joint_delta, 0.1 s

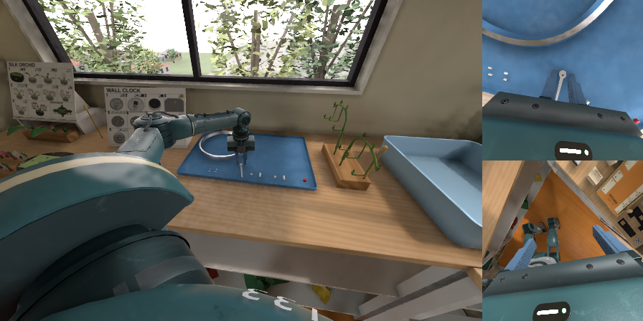R joints 153 58 -115 100 -53 114 -137, 349 -312 404, 0 0 -100, 0 -100 0, 110. L joints 72 63 -79 71 84 -82 55, 501 472 28, 0 -1 -100, 73 -68 1, 22. Torso joints 329. Base. Head 45 38. Camera 90 61 490, 56 56 -62, 71 -71 0

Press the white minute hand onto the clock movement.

L493497499496499508498500 B500500500
